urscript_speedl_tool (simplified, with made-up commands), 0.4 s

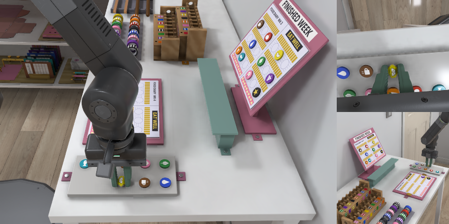R -75 540 391, 2 100 0, -100 2 -4, 17. Camera 564, 3 66 75, 100 -5 0

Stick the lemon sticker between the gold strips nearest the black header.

speedl(in_tool([-0.001, 0.005, -0.002, 0.14, 0.00, 0.00]), a=5)
rq_move(216)
